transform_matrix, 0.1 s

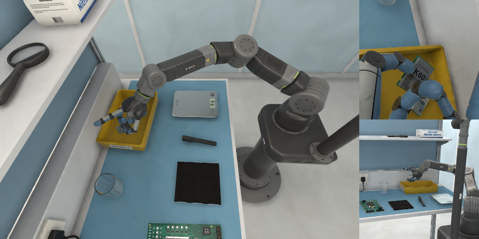R 769 162 988, 57 49 -66, 65 -76 0, 29, tips 0 -20 133, 115 0 129, 0 26 132, 20 0 94. Camera 467 516 1582, 10 -56 -82, -99 -7 -7
matrix: 0.508 0.645 0.571 0.769 0.425 -0.764 0.485 0.162 0.749 -0.004 -0.662 0.988; gripper: 0.029; thumb: 0.000 -0.020 0.133; index: 0.115 0.000 0.129; middle: 0.000 0.026 0.132; ring: 0.020 0.000 0.094

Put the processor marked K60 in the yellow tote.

matrix: 0.475 0.690 0.546 0.790 0.456 -0.723 0.519 0.147 0.753 0.003 -0.658 0.985; gripper: 0.014; thumb: 0.000 -0.017 0.131; middle: 0.000 0.021 0.130
